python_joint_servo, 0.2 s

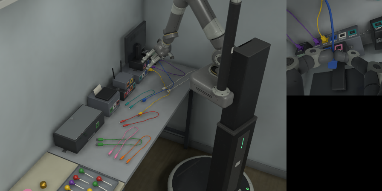R joints -21 30 -22 129 -67 -8 -8, 583 -8 206, 42 -5 -91, 10 100 -1, 0, tips 0 -13 158, 30 108 170, 0 8 161, -30 107 169. Torso joints 897. Base. Camera -971 1521 1523, 60 -54 -60, -66 -75 1
arm.servo_j([-0.365, 0.531, -0.387, 2.252, -1.162, -0.144, -0.147])
arm.gripper.move(0.000)
arm.move_thumb(0.000, -0.013, 0.158)
arm.move_index(0.030, 0.108, 0.170)
arm.move_middle(0.000, 0.008, 0.161)
arm.move_ring(-0.030, 0.107, 0.169)
torso.move(0.897)
base.move(0.000, 0.000, 0.000)

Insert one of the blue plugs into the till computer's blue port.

arm.servo_j([-0.237, 0.685, -0.372, 2.140, -1.396, -0.315, -0.068])
arm.move_thumb(0.000, -0.011, 0.156)
arm.move_index(0.030, 0.107, 0.170)
arm.move_middle(0.000, 0.002, 0.158)
arm.move_ring(-0.030, 0.107, 0.170)
